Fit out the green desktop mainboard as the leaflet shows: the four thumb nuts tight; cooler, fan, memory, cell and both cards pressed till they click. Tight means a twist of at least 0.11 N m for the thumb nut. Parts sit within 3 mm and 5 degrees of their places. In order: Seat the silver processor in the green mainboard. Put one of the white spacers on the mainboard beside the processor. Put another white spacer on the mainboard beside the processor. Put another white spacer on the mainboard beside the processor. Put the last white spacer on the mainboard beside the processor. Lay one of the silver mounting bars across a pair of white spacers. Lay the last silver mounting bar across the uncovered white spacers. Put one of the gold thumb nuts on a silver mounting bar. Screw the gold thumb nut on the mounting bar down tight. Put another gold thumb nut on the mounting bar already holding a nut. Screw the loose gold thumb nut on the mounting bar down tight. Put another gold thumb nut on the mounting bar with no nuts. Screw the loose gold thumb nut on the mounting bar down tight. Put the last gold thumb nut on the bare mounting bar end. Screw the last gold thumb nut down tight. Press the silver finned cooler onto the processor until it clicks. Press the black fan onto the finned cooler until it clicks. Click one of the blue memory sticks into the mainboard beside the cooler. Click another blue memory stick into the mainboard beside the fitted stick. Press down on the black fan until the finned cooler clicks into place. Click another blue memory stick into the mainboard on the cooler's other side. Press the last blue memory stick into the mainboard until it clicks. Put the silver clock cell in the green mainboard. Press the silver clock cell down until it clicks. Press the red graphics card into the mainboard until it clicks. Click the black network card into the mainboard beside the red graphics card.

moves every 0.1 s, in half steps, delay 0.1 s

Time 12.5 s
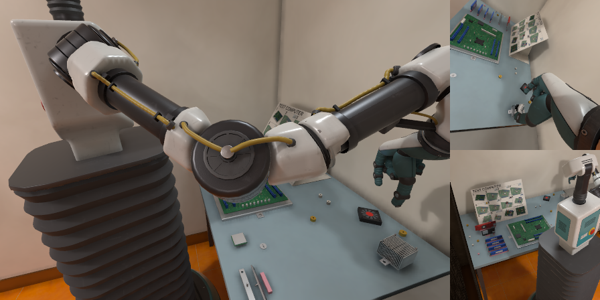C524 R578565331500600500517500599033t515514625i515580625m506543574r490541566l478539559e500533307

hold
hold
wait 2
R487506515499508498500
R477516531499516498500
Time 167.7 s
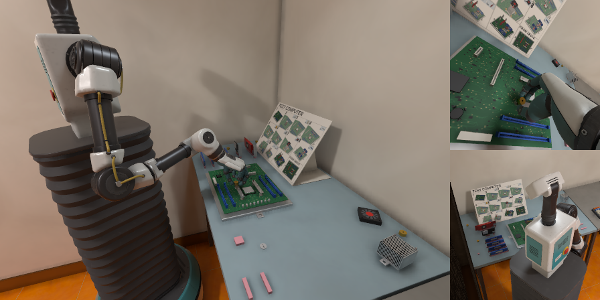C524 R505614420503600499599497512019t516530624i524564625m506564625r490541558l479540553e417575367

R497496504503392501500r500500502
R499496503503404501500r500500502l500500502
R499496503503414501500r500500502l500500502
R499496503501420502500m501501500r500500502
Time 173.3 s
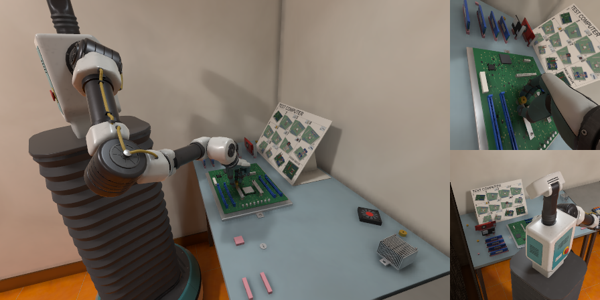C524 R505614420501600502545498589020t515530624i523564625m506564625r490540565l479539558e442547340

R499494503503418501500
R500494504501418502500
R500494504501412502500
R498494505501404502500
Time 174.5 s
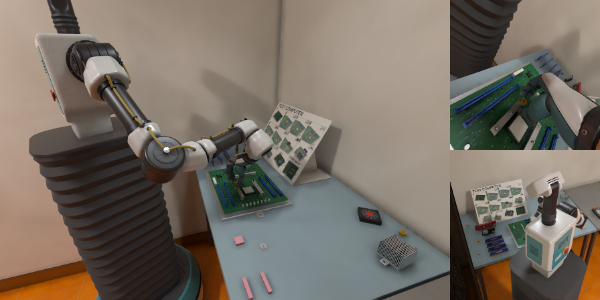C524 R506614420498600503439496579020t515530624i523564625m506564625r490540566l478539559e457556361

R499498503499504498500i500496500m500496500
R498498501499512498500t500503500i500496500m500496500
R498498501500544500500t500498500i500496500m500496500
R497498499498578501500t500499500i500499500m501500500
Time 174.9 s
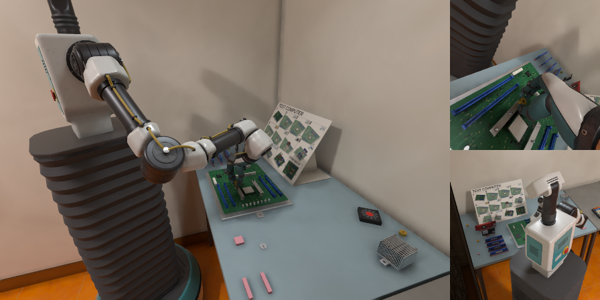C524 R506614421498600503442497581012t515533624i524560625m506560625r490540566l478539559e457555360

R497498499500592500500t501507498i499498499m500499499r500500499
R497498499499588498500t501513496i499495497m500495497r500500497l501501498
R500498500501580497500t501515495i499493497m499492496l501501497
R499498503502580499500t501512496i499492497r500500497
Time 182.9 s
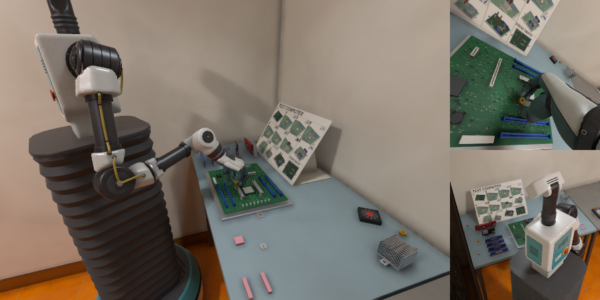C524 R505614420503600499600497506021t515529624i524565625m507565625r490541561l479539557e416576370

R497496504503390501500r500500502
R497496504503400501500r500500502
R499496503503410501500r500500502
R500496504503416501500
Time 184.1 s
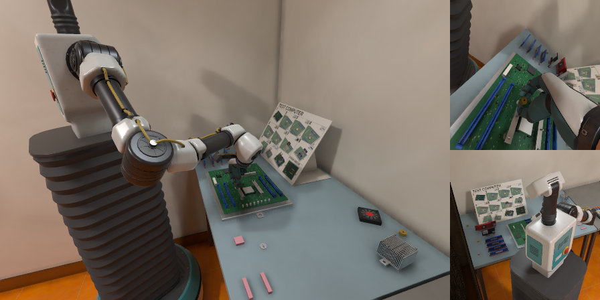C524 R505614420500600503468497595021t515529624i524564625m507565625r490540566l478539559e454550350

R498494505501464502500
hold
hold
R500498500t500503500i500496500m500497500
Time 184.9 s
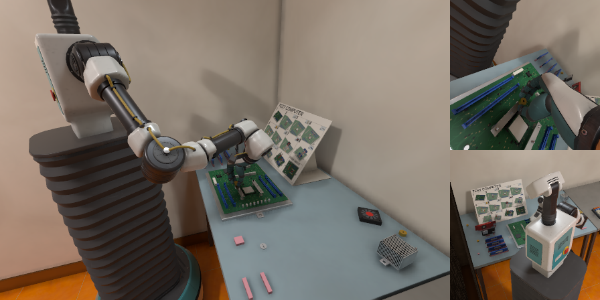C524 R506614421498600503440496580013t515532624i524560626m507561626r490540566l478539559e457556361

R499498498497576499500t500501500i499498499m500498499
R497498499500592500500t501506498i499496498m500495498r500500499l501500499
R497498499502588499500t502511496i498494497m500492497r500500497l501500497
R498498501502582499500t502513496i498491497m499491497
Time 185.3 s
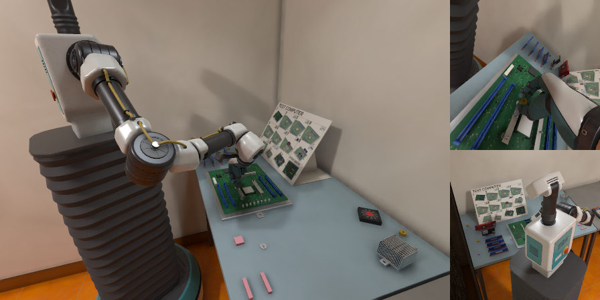C524 R505614420499600502478498598011t515534624i524559626m506561625r490540566l479539559e454548348

R499496503501578497500r500500497l501500497
R499496503499578498500r500500497l501501497
R499496503501578497500t501511496r500500497
R499496503502580499500t500506498i498493497m500495498r500500497l500500498
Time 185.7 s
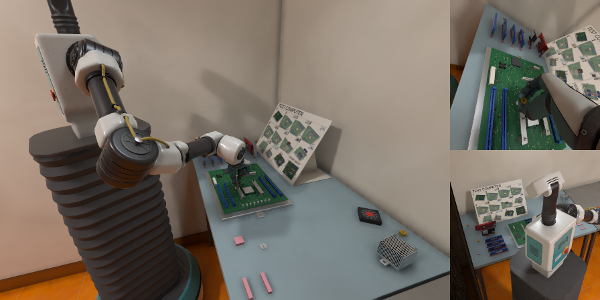C524 R505614420501600503531497595008t516536624i524558626m506560625r491540562l479539555e446544340

R499496503502584499500r500500497l500500498
R501496502499592498500t500507498l500500498
R501496502497602499500r499501498l500501498
R501496502497610499500
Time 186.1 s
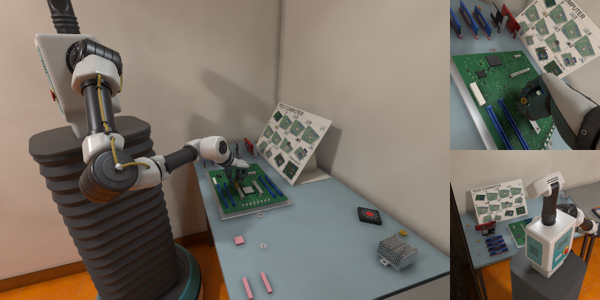C524 R505614421502600503577496564009t516535624i524558625m506559625r491540558l479540553e430559346

R501496502497616499500r500501499l500501499
R500496500497620499500t499507497m501496498r500502499l500501499
R500496500497622499500
R500496500497622499500
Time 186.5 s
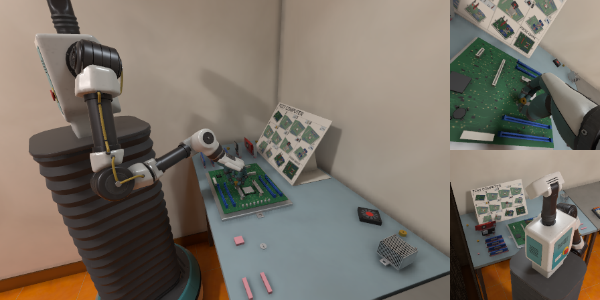C524 R505614421503600501600497492009t516535624i524558625m506559625r490541557l479541551e415578375

R500496500497624499500
R500496500497624499500
R500494500497598499500t500504499i499498499m500499499
Rt500501500i500501500m500500501
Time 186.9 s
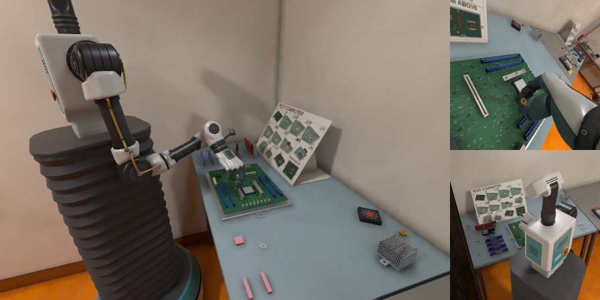C524 R506614421503600498562497422009t515534623i524557625m507559625r490542556l478541551e421581401

R496496497498492501500t501498500i500503500m500502500
R496496497501438502500t501498500i500504500m500503500
R495498498500404500500
R496496500500390500500t500499500
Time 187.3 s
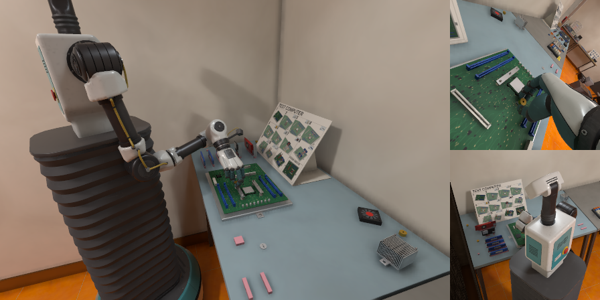C524 R506614421502600497556497417015t516531624i524560625m507561625r490542556l478541551e422581402

R497498499500388500500
R500496500500388500500t500501500i500502500m500502500r500499502l500499501
R500498500502386499500t499500500r500497503l500498505
R499496503502388499500i500502500r500499506
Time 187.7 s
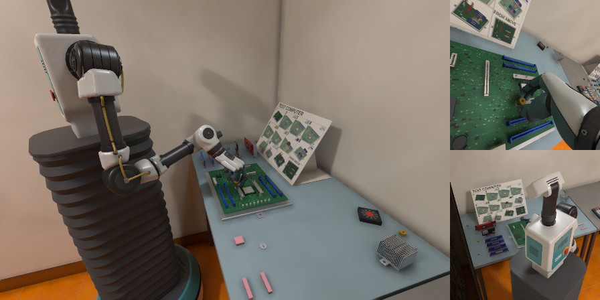C524 R505614420503600498597497477017t516530624i524562625m507563625r490542557l478541551e415579382

R496496502502388499500t500499500r500500504
R497496504502388499500r500500503l501500502
R497496504503392501500r500500502
R500496504503404501500r500500502l500500502
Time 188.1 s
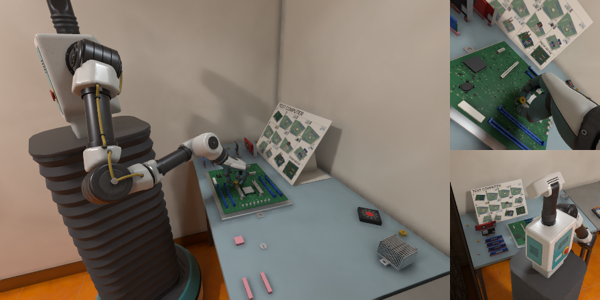C524 R505614420503600500587497549019t515530624i524564625m507564625r490540562l478539556e425565352

R499496503503414501500r500500502l500500502
R501496502501420502500r500500502
R501496502501420502500r500500502l500500502
R502496504501420502500
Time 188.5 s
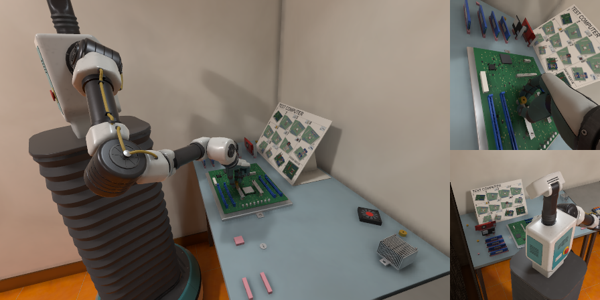C524 R505614420502600502544497590019t515530624i524564625m507564625r490540565l478539558e442547340

R502496504501420502500
R500494504501416502500t499499500l501500500
R500494504503410501500t499499501
R498496505503404501500
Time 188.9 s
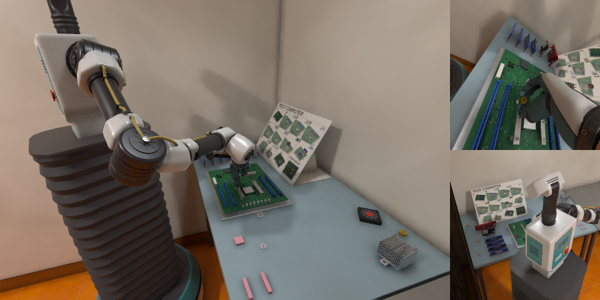C524 R506614420500600502493498600020t516530624i524564625m507564625r490540566l478539560e452545345

R498496505501410502500
R498496505501440502500
hold
hold
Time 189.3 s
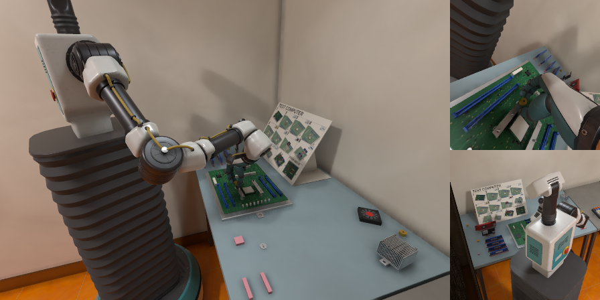C524 R506614421499600503441497581020t515529625i524564625m507564625r490540566l479539559e457556360

hold
Rt500506500i500497500m500495500
R498498501500502500500
R499498503500506500500t500506500i500496501m500495500
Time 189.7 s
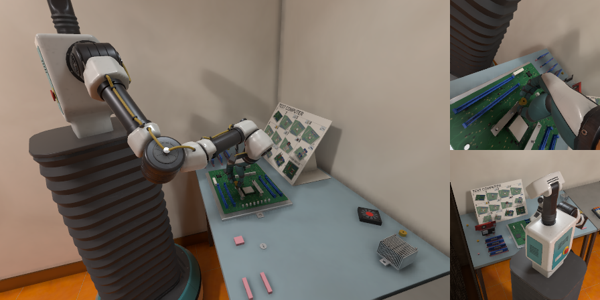C524 R506614420498600503439497579018t515530625i524564625m507563625r490540566l479539559e457556361

R498498501498514501500t500501500i500496501m499501500
R498498501498544501500i500495500
R497500499500576500500i500493499
R496498497499592498500t501507498i499497499m500496499
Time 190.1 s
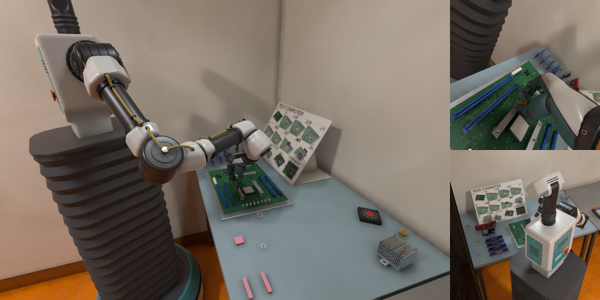C524 R506614421498600502449497586013t515533625i524559626m506562626r490540566l479539559e456554357

R497498499501586497500t503513496i498494498m500493498r500500497l500500498
R499498503501582497500t503517494i498492496m500490496
R499498503502580499500t501515495i498491496r500500497l501500497
R499498503502578499500r500500497
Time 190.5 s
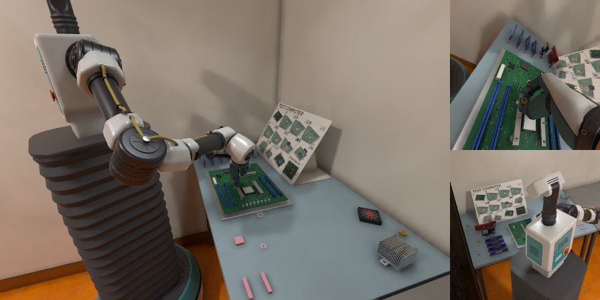C524 R505614420500600502505498600009t515536624i524559626m506562626r490540564l479539558e451544342

R500498504502578499500r500500497l501500498
R502496504501580497500r500500497l500500498
R501496502499584498500
R501496502499592498500t500515495r500500497l500500498
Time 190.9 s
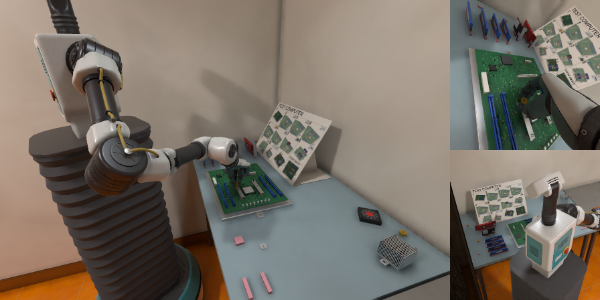C524 R505614420501600503554497584009t515536624i524558625m506561625r491540560l479539555e439550341

R504498503499600498500
R504496503499610498500r499501498l500501498
R503496501497616499500
R503498501497622499500
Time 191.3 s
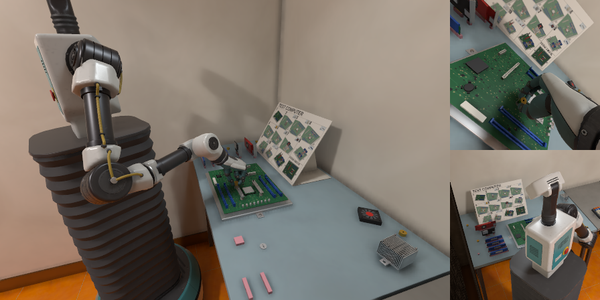C524 R505614421503600502594496533009t515536624i524559625m506560625r490540558l479540553e420569358

R503498501497624499500t499514495i498492498m500494498r500501499l500501499
R503496501497622499500t499515495
R502496499496622502500t499516494i498492497r500501499l500501499
R502496499496624502500m499494497r500502499
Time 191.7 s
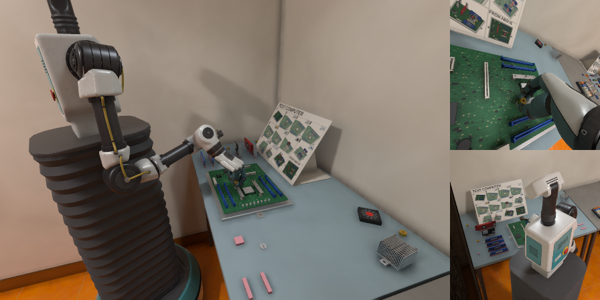C524 R505614421503600500588497453009t515535624i524558626m506559625r490541557l478541552e415581390

R502496499496600500500t500508498i499496499m500497499r500501500
R499496498497554499500t501500500i500500501m501500500r500499500
R498496496500492500500t501498500i500503500m500502500
R497498495500436500500t501496500i500505500m500504500
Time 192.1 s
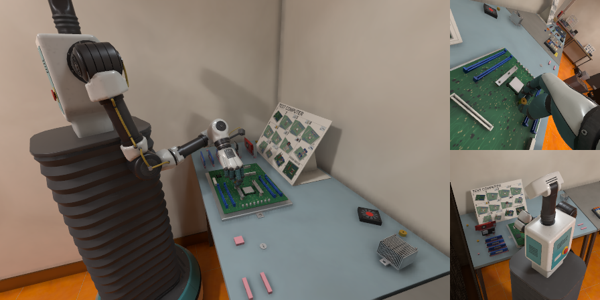C524 R506614421502600497542496409010t513534625i524558626m507560626r490542556l478542551e425581406

R496498495500404500500t501495499i500507499m500505499r500499502l500499502
R496498497500390500500i500505500m500503500r500499503l501498503
R498496501500388500500t501498500i500502500r500499507l501498506
R500496500499386498500l500500504
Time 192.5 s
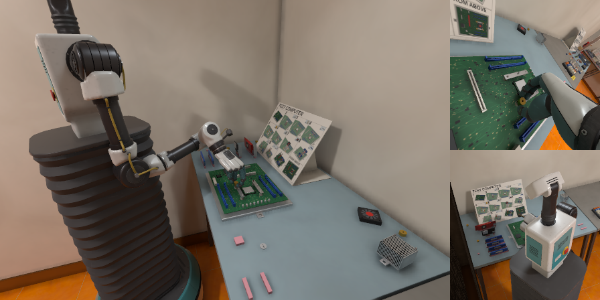C524 R505614421502600498582497442021t515529624i524565625m507565625r490540558l478540553e416581394

R500496500501386497500t500501500l500500502
R500496500502388499500t500501500r500500502l500500502
R499496503502388499500r500500502l501499503
R499496503501388502500
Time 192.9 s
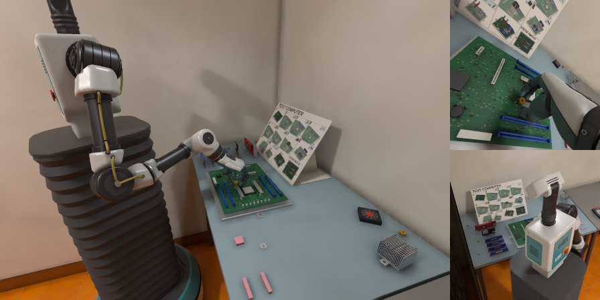C524 R505614420504600500599497514021t515529624i524565626m506565625r490540564l478540557e417574366

R497496504501394502500i499500500r500500502
R499496503503402501500
R500496504503412501500
R501496502503420501500
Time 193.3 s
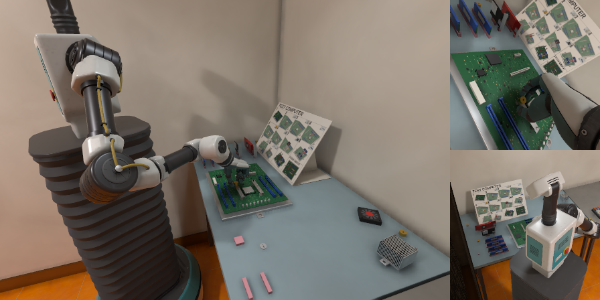C524 R505614420502600501566497575021t515529624i524565625m506565625r490540566l479539560e434555343

R502496504501422502500
R503496501500422500500
R502496504503420501500
R502494504503416501500
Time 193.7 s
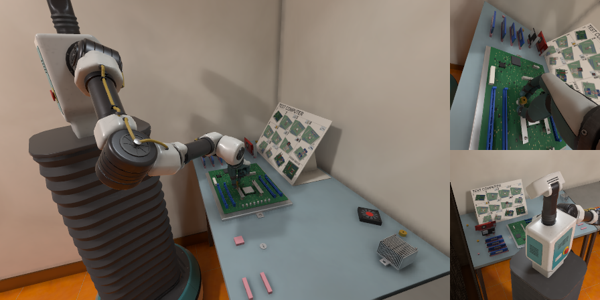C524 R505614420501600502520498598022t516529624i523565625m506565625r490540566l479539560e448544341

R503494505503412501500t496501500
R504494505502402499500t494501500
R505494506502408499500t491501500
R506494508500440500500t487500500
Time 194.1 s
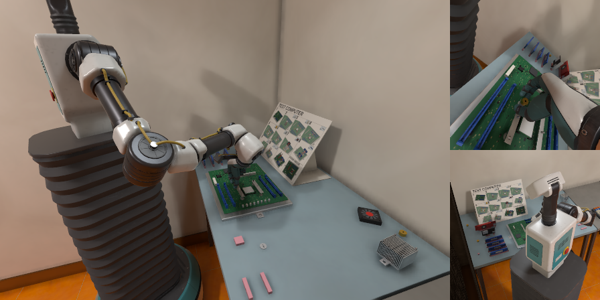C524 R505614420499600503462497593021t524530625i523565625m506565626r490540566l479539560e455551352

R508494507500474500500
hold
Rt501499500
Rt503499500
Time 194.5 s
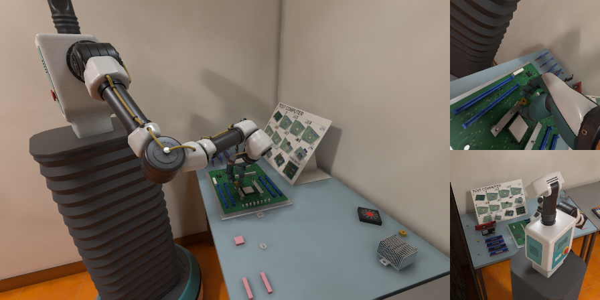C524 R506614421498600502440497580020t511530624i523565625m506565626r490540566l479539560e457556361

hold
Rt502500500
hold
R498498501t501500500
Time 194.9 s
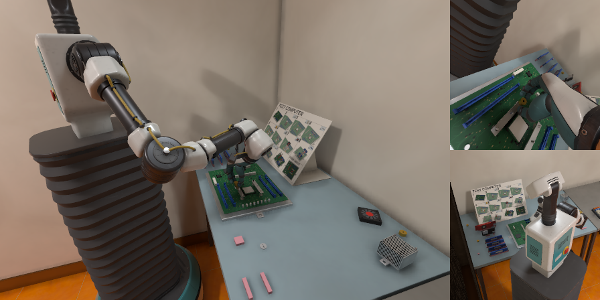C524 R506614420498600503440497580021t514529625i523565625m506565626r490540566l479539560e457556361

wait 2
Rt500503500i500497500m500497500
R498496501500502500500t500505500i500495500m500494500
R498496501500504500500t500505500i500495500
R498496501500512500500t500505500i500494500
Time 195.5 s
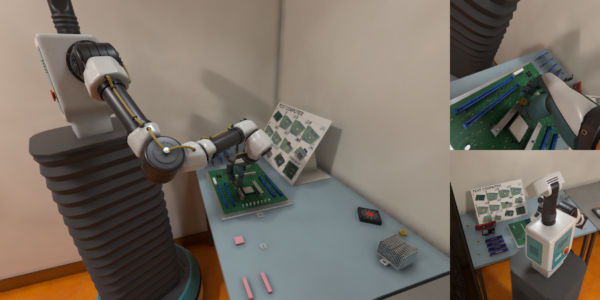C524 R505614420498600503440497580014t515533625i523561626m506562626r490540566l479539560e457556361

R498498501500544500500t500500499i500494500m500500499
R497498499499578498500t500502499i500499499m500497499
R497498499499592498500t501509497i499497498m500495498r500501499l500500499
R497498499501588497500t502514496i499495497m499491497r500500497l500500497
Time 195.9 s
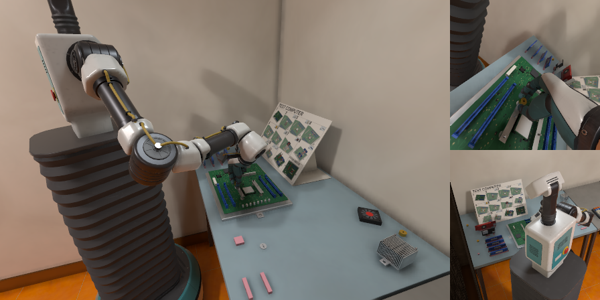C524 R505614420499600502471497596012t515534624i524559626m507562626r490540566l479539560e455551352

R500498500502580499500t502515495i498492497m499489495l501500497
R501498502502576499500m499488495r500500497
R501498502500576500500t501512496r500500497l501501497
R501496502499576498500r500500497
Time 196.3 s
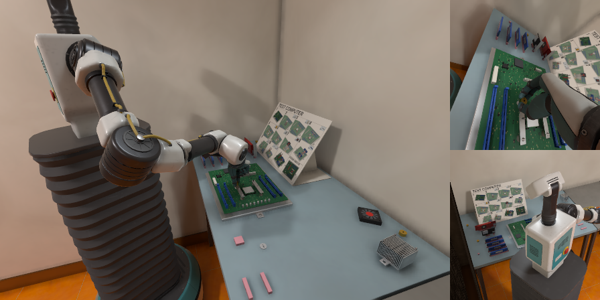C524 R505614420500600503524497597008t516537624i524558625m506561626r490540563l480539557e449543341

R501496502499578498500t500512496r500500497l500500498
R501498502499584498500r500500497l500500498
R503498501499592498500
R502498499498600496500
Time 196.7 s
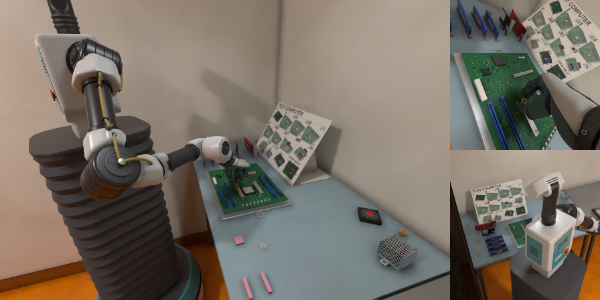C524 R505614421501600503570497571008t516537624i524558625m506561626r491540559l479540553e435553342

R502498499496610497500t500513496r499501498l500501498
R502498499497618499500
R501498502498622501500t500509497i499493498m500495498
R500498500497622499500t502510497r500502499l500501499
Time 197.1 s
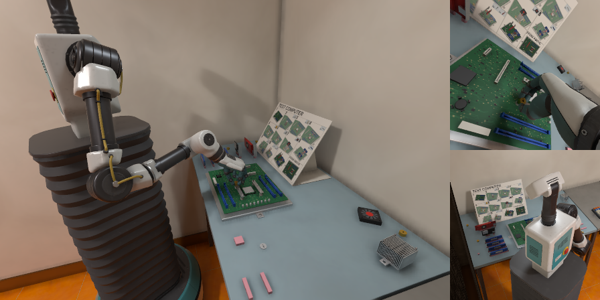C524 R505614421503600501600497505008t514536624i524559625m506558625r490540557l479541551e417574365

R500498500497624499500t503512496m500495498
R500498500498624501500t505514496i498493498m500493497
R501498502498624501500t506515495i497492497r500501499
R501496502498602501500t504508498i499495498m500498499
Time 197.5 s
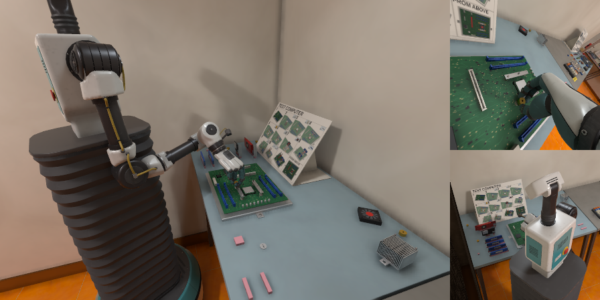C524 R505614421503600499571497430007t511536624i525559626m506556624r490542556l478542551e417581395

R501496502497558499500t502500500i500499499m500501500r500499500
R501496502498498501500t502497501i501502500m500504501
R501498502500440500500t503495500i500504500m500506501
R500498500500402500500t503495500i500505500m500507501r500500502l500499501
